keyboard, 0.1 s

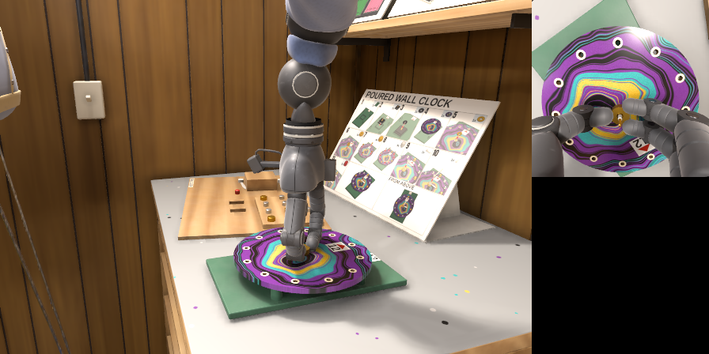R 57 292 610, 1 100 0, 28 -1 96, 11, tips 0 -21 158, 15 12 161, -15 14 161. Camera 337, 0 27 96, 100 0 0

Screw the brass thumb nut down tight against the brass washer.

> e10 x11
